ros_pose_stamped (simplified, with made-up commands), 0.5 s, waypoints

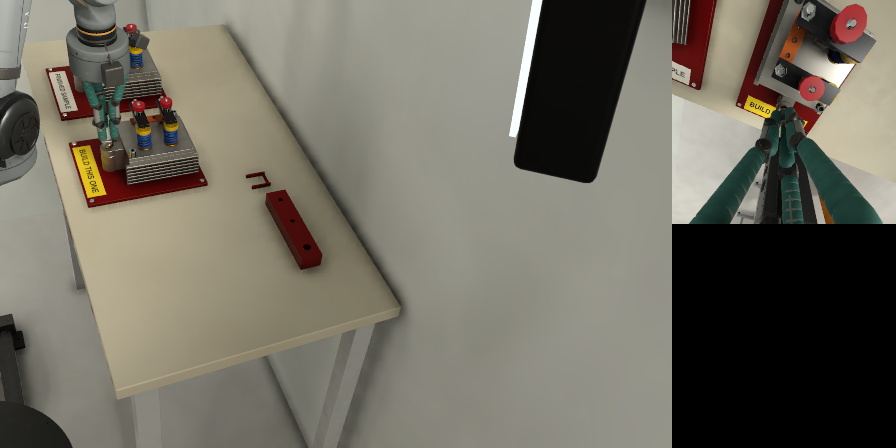R 398 252 949, 0 0 -100, 93 -37 0, 9. Base. Camera 224 -830 1808, 40 59 -70, 89 -42 15
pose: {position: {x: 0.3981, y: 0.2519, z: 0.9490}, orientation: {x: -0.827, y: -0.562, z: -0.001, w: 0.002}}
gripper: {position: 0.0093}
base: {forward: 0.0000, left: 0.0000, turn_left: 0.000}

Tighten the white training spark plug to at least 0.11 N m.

pose: {position: {x: 0.3995, y: 0.2520, z: 0.9490}, orientation: {x: -0.873, y: -0.488, z: -0.001, w: 0.001}}
gripper: {position: 0.0243}
base: {forward: 0.0000, left: -0.0002, turn_left: 0.000}
